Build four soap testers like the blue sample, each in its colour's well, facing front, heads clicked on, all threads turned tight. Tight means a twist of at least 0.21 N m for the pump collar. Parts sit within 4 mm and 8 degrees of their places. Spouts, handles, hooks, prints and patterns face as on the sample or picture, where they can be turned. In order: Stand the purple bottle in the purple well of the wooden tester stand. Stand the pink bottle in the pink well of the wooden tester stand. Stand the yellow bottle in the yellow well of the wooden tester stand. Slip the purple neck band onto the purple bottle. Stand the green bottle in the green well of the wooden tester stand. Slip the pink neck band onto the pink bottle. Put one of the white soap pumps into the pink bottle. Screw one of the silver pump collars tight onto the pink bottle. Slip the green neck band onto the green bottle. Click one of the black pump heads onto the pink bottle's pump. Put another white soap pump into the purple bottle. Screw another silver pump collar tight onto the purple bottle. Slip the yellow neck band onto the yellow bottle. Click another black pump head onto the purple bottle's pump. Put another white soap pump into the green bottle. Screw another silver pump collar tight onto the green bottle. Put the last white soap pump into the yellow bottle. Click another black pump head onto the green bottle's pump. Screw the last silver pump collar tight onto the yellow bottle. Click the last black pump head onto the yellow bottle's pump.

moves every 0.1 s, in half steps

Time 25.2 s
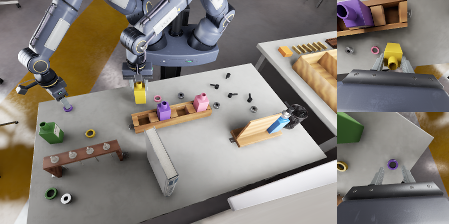C556 R397665366500600500425500566050e440562415 L480647376500600500401500487046e533561427

L552396486500428500500
L574410479500418500500
L590424474500412500500
L603446469501410498500
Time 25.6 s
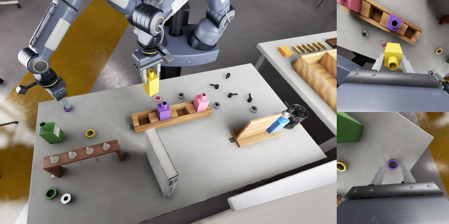C556 R397665366500600500425500566050e440562415 L494628371499600500425499433046e541552433

L611464467501406498500
L612492465500408500500
L606520469498412499500
L582558476498422499500
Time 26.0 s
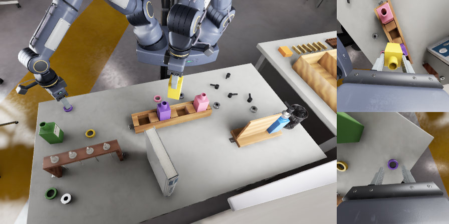C556 R397665366500600500425500566050e440562415 L518626363500600500485500401046e549548433

L557584484500430500500
L531578491500450500500
L515560497498466499500
L505536503498482499500
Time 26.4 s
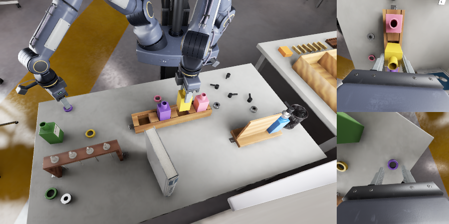C556 R397665366500600500425500566050e440562415 L526642361500600500526500403046e547552430

L503520504500492500500
hold
hold
hold
hold
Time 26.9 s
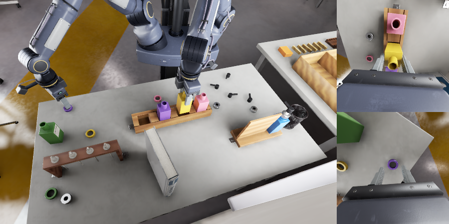C556 R397665366500600500425500566050e440562415 L526645361500600500529500404046e546552429

hold
hold
R501512503 L501508503
R503526504 L499518502
R503534504 L499522502
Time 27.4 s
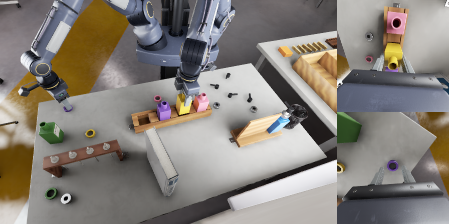C556 R397669366500600500425500566050e439563414 L525647361500600500529500404046e546553429

R502534501 L501520503
R502526501 L503524504
R502514501500500500480 L504530502
R501504503 L502524501
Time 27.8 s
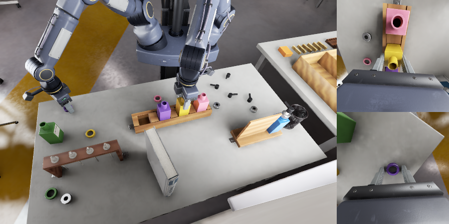C556 R397675366500600500425500566050e438566412 L525653361500600500529500404046e545555427

L502516501
L501508503
L503504504500500500513
hold
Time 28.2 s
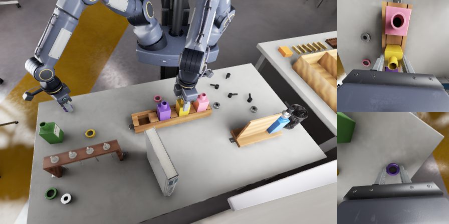C556 R397674366500600500425500566036e438566412 L525655361500600500529500404046e544556426

hold
hold
hold
R502498501500500500490
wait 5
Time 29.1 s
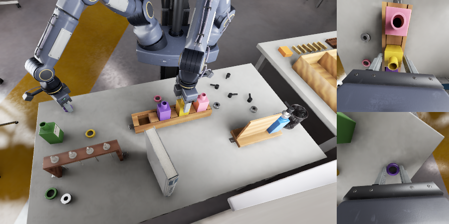C556 R397674366500600500425500566036e438567412 L525655361500600500529500404059e544556426

R503490504 L502486501
R503478504 L502470501
R506446501e516476513 L501446503
R516418499e525460522 L504424506499508502500
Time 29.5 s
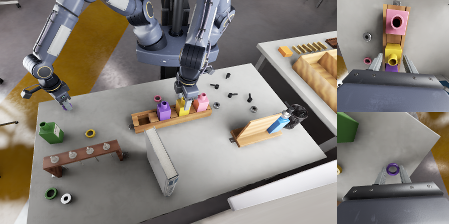C556 R398669366500600500425500566036e440564414 L525649361500600500529500404059e545554428

R535398498e533450532 L512410524499538502500
R554400496e538448535 L522414545500570500500
R581412492 L530434565501588498500
R598434487 L535460576500592500500
